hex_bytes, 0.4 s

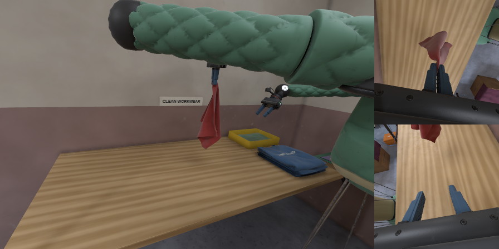R 488 203 1038, -64 71 -29, -40 0 91, 49. L 142 26 888, -1 100 0, 40 0 -92, 4. Base. Camera 531, 2 28 96, 100 -7 0

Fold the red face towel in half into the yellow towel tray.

7FB8027FE8008008008CE8077FF800800800800FB182C33E802
